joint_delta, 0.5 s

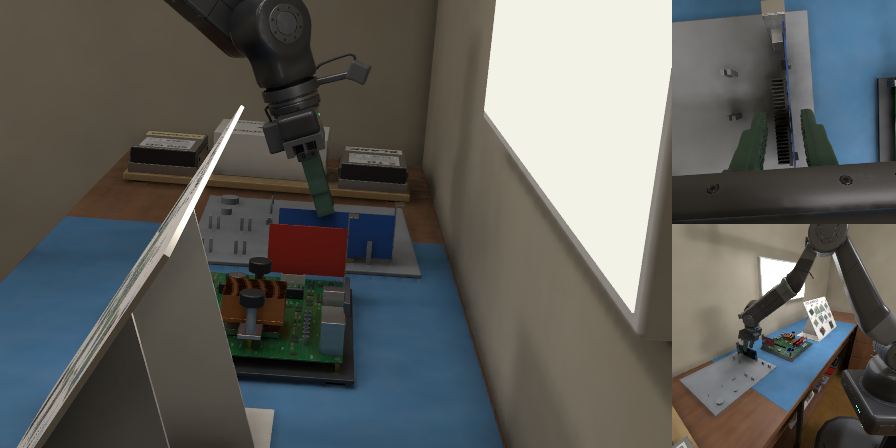R joints 11 46 80 -15 36 33, 648 -208 839, 28 -21 -94, -55 -84 2, 29. Torso joints 379. Base. Camera -111 -1315 1171, 56 79 -26, 83 -56 7

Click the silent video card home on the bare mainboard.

R500519509488472514500 B500500500
